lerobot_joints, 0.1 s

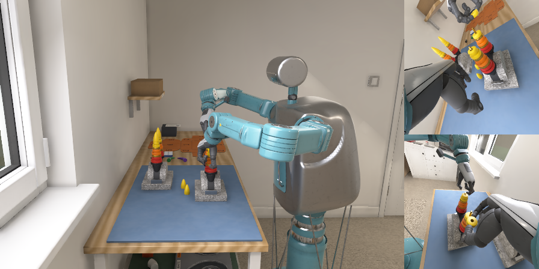R joints 119 53 -93 117 120 -54 14, 425 -86 233, -35 24 -91, 58 81 -1, 12, tips 17 27 106, 18 64 108, 6 44 67. L joints 115 56 -96 123 92 -54 11, 463 132 170, -1 0 -100, -52 85 1, 21, tips 17 -22 106, 17 -72 108, 6 -44 74. Torso joints 204. Base. Camera 514 1286 573, -3 -97 -23, -100 2 1
{"right_j1.pos": 118.6, "right_j2.pos": 52.7, "right_j3.pos": -92.7, "right_j4.pos": 116.8, "right_j5.pos": 119.6, "right_j6.pos": -54.0, "right_j7.pos": 13.6, "right_grip.pos": 12, "right_thumb_x.pos": 17.4, "right_thumb_y.pos": 27.4, "right_thumb_z.pos": 105.7, "right_index_x.pos": 17.6, "right_index_y.pos": 64.2, "right_index_z.pos": 107.7, "right_middle_x.pos": 6.3, "right_middle_y.pos": 43.6, "right_middle_z.pos": 66.6, "left_j1.pos": 115.3, "left_j2.pos": 55.8, "left_j3.pos": -95.5, "left_j4.pos": 123.3, "left_j5.pos": 92.4, "left_j6.pos": -54.0, "left_j7.pos": 10.6, "left_grip.pos": 22, "left_thumb_x.pos": 16.7, "left_thumb_y.pos": -21.7, "left_thumb_z.pos": 106.4, "left_index_x.pos": 16.6, "left_index_y.pos": -71.9, "left_index_z.pos": 107.7, "left_middle_x.pos": 6.4, "left_middle_y.pos": -43.6, "left_middle_z.pos": 73.8, "t1.pos": 204.4, "forward.pos": 0.0, "left.pos": 0.0, "turn_left.pos": 0.0}

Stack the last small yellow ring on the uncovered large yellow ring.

{"right_j1.pos": 120.3, "right_j2.pos": 46.0, "right_j3.pos": -93.6, "right_j4.pos": 114.2, "right_j5.pos": 116.0, "right_j6.pos": -50.9, "right_j7.pos": 21.7, "right_grip.pos": 9, "right_thumb_x.pos": 17.4, "right_thumb_y.pos": 29.0, "right_thumb_z.pos": 105.8, "right_index_x.pos": 18.5, "right_index_y.pos": 61.3, "right_index_z.pos": 106.2, "right_middle_x.pos": 6.2, "right_middle_y.pos": 43.6, "right_middle_z.pos": 67.3, "left_j1.pos": 115.0, "left_j2.pos": 55.7, "left_j3.pos": -95.6, "left_j4.pos": 123.2, "left_j5.pos": 92.3, "left_j6.pos": -53.8, "left_j7.pos": 10.6, "left_grip.pos": 22, "left_thumb_x.pos": 16.6, "left_thumb_y.pos": -21.6, "left_thumb_z.pos": 106.4, "left_index_x.pos": 16.5, "left_index_y.pos": -71.9, "left_index_z.pos": 107.7, "left_middle_x.pos": 6.4, "left_middle_y.pos": -43.6, "left_middle_z.pos": 73.6, "t1.pos": 205.9, "forward.pos": 0.0, "left.pos": 0.0, "turn_left.pos": 0.0}
